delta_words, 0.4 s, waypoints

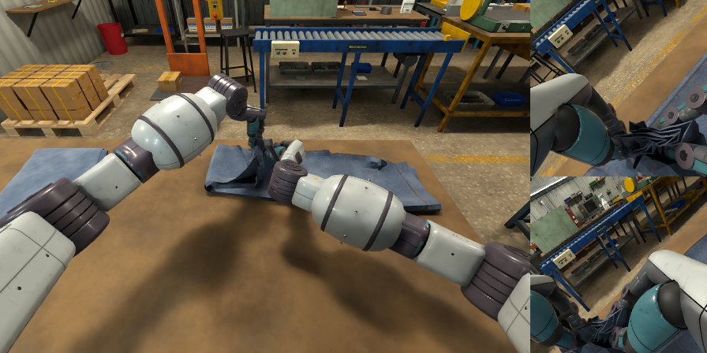R 27 508 674, -51 46 72, 81 -1 58, 5, tips 16 40 153, 31 61 155, 11 68 157. L -38 514 726, 0 100 0, -35 0 -94, 0, tips 21 -53 154, 31 -67 156, 7 -58 153. Base. Head 0 43. Camera 592, 0 68 73, 100 0 0

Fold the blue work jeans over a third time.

R right 0 tipaway 0 open 33t506487501i499528501m495521497 Lt505460480i497527487m499510494
